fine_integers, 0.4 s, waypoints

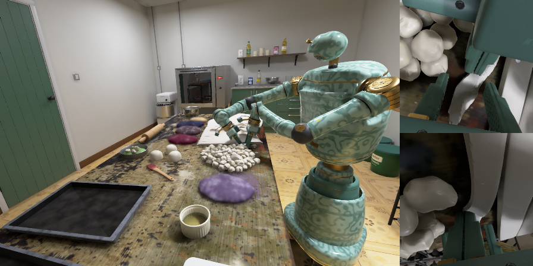R 505 -163 17, -54 18 -82, -33 -95 0, 0. L 475 -148 24, 25 -7 -97, -32 -95 -1, 45. Base. Camera 916 830 445, -16 -94 -31, -98 18 -6
50503,-16300,1746,-28668,4824,9062,17,47519,-14817,2435,30437,-5005,4054,4550,0,0,0

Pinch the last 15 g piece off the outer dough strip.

50427,-16370,1080,-28687,4789,8981,29,47630,-14759,785,30462,-5026,4009,544,-5,-12,-7
